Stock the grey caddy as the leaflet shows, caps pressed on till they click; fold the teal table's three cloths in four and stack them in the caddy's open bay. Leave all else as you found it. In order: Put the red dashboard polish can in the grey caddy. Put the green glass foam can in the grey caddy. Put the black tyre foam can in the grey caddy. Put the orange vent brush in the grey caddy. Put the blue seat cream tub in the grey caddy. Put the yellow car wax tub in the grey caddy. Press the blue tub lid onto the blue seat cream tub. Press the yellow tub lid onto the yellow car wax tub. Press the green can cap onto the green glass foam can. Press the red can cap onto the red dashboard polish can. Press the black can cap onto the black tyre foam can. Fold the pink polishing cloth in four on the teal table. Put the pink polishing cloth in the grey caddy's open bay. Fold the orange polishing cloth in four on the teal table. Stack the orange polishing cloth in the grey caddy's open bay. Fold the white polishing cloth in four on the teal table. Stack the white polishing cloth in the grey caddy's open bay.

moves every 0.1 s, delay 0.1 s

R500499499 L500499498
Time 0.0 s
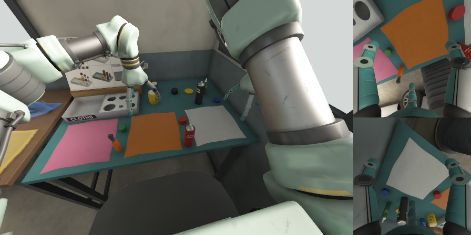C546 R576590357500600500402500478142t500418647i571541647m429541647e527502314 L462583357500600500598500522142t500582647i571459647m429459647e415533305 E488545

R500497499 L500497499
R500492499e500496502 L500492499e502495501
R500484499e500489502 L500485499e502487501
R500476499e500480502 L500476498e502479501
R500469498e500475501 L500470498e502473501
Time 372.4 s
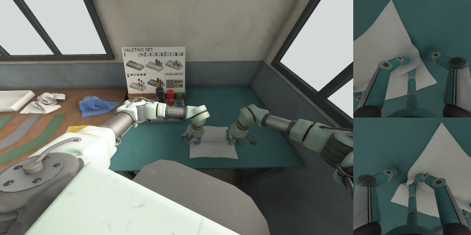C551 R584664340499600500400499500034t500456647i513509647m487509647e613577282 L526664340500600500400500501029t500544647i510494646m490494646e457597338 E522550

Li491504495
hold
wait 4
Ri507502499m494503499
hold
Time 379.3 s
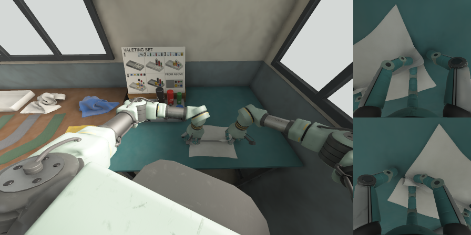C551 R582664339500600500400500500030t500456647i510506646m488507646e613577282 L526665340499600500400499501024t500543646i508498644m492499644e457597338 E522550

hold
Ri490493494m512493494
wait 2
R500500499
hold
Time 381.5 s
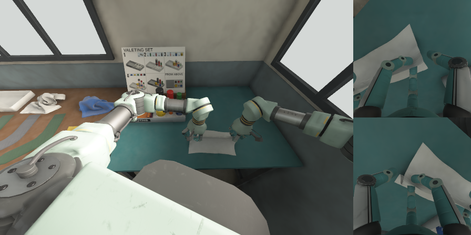C551 R582650336500600500400500500024t500456647i508502644m492502644e617567280 L526650337500600500400500501024t500544647i508498644m492499644e456590341 E522550

R499477490 L499477490
R500478489 L499478489
R499478488 L499479488
R500480487 L499480488
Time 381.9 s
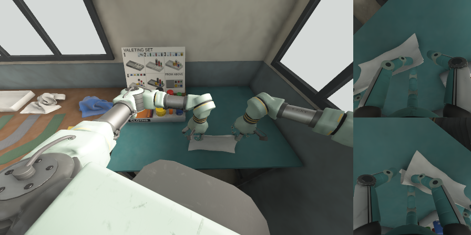C551 R582643333500600500400500500024t500456647i508502644m492502644e620562278 L526643334500600500400500501024t500544647i508498644m492499644e456586342 E522550

R500481488 L499481488
R499484489 L499484489
R499487491 L499487491
R500490493 L499491493
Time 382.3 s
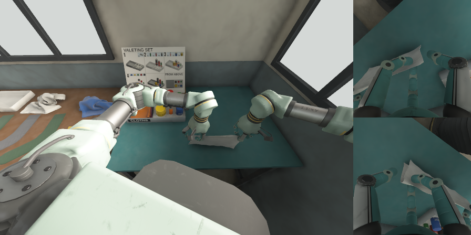C551 R582637330500600500400500500024t500456647i508502644m492502644e622559275 L526637330500600500400500501024t500544647i508498644m492499644e457583343 E522550

L499494495
hold
R499498499
hold
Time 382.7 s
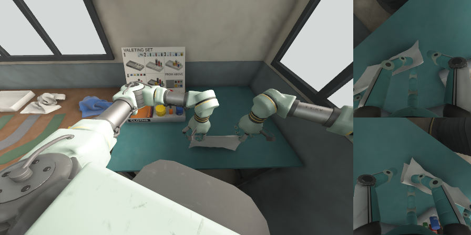C551 R582636329500600500400500500024t500456647i508502644m492502644e623557274 L526636329499600500400499501024t500544647i508498644m492499644e458582343 E522550

hold
hold
hold
hold
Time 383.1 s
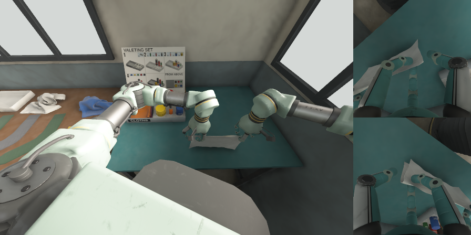C551 R582636329500600500400500500024t500456647i508502644m492502644e623557274 L526636329499600500400499501024t500544647i508498644m492499644e458582343 E522550

hold
hold
hold
hold
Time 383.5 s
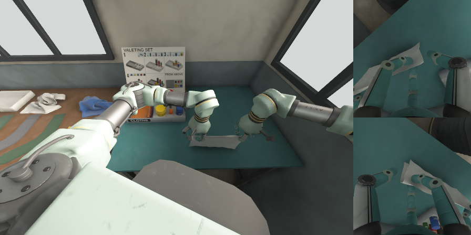C551 R582636329500600500400500500024t500456647i508502644m492502644e623557274 L526636329499600500400499501024t500544647i508498644m492499644e458582343 E522550

hold
hold
hold
hold
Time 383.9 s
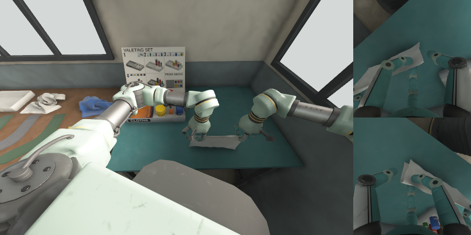C551 R582636329500600500400500500024t500456647i508502644m492502644e623557274 L526636329499600500400499501024t500544647i508498644m492499644e458582343 E522550

L499499500
R499500503 L499501503
R500503507 L499503507
R499506513 L499506513
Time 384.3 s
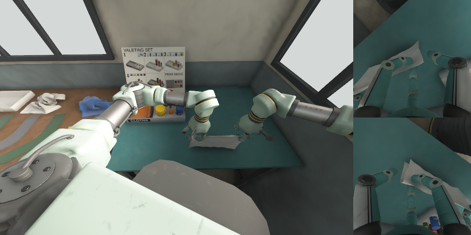C551 R582636329500600500400500500024t500456647i508501644m492502644e623557275 L526636330500600500400500501024t500544647i508498644m492499644e458582343 E522550

R499508517 L499508517
R499509519 L499509520
R500510520 L499510521
R500510520 L499510521
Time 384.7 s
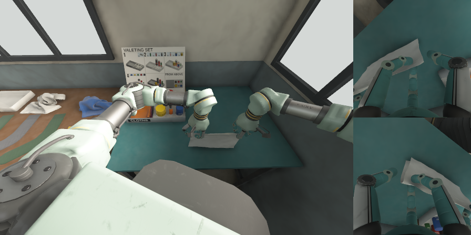C551 R582639335500600500400500500024t500456647i508501644m492502644e620559278 L526639335499600500400499501024t500544647i508498644m492499644e457583343 E522550

R500510520 L499511520
R500511519 L499511519
R499512519 L499512519
R500513519 L500513519
